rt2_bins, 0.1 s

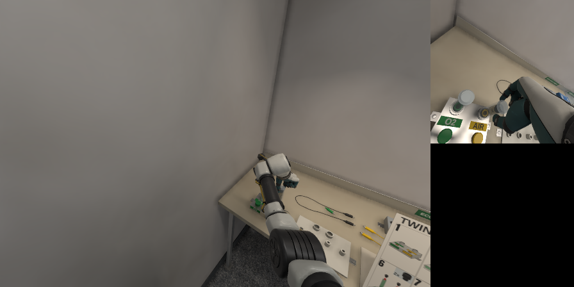R 686 -231 153, -1 1 -100, 67 -74 -1, 19, tips 15 23 124, 16 69 125, 7 45 69, -10 42 62, -22 41 56. Base. Camera 84 10 719, 86 12 -49, 14 -99 0

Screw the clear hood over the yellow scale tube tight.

0 128 128 128 128 128 128 216 124 130 128 133 126 128 128 128 128 128 128 128 128 128 128 128 128 128
